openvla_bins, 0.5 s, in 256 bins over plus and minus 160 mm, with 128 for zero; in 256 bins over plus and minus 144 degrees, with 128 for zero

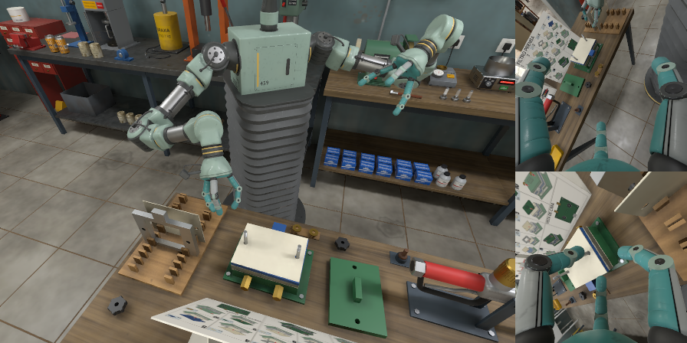R -104 105 775, 16 98 8, 9 -10 99, 55, tips 0 -35 146, 30 18 146, -31 18 146. L 378 -241 801, -70 71 11, -48 -58 66, 142, tips 0 82 147, 71 -41 147, -71 -41 147. Base. Camera 747, 0 -75 -66

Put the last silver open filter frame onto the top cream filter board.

60 114 98 145 131 135 97 128 128 128 128 128 128 128 128 128 128 128 128 128 128 128 255 128 128 128 128 128 128 128 128 128 128 128 128
